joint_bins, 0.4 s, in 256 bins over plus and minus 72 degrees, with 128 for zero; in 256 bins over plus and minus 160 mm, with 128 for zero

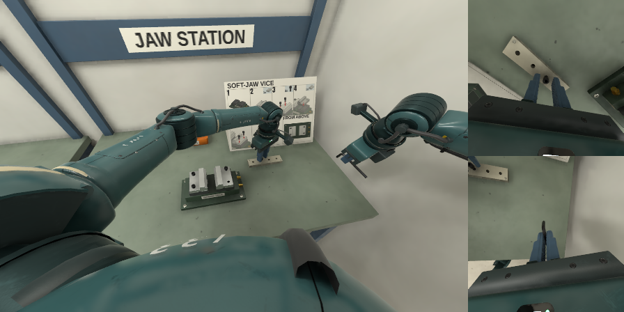R joints 89 46 -88 105 -109 78 11, 530 -185 175, 37 3 -93, 71 -65 26, 5. L joints 76 10 -86 53 -102 83 -75, 578 74 40, 0 0 -100, -88 48 0, 25. Torso joints 392. Base. Head 20 46. Camera 105 28 521, 65 24 -72, 35 -94 0

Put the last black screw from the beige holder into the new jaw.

128 128 128 128 128 128 128 0 128 128 128 128 128 128 128 0 128 128 128 128 128 128
